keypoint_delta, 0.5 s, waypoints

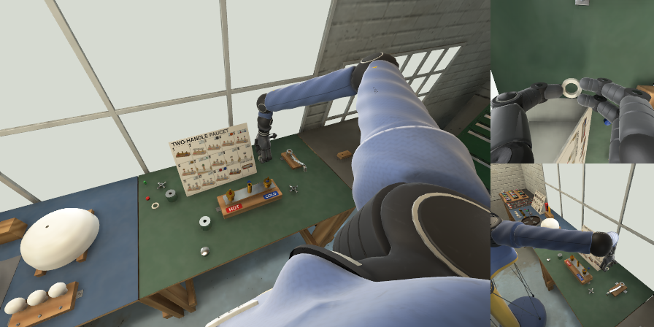R 97 788 821, -1 100 1, 37 1 -93, 24, tips 0 -26 159, 15 21 160, -15 20 161. Base. Camera 845, 0 71 70, 100 0 0

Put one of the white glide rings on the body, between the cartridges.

R480408408507500486496499513t500505498i500498499m500496499 B500500500
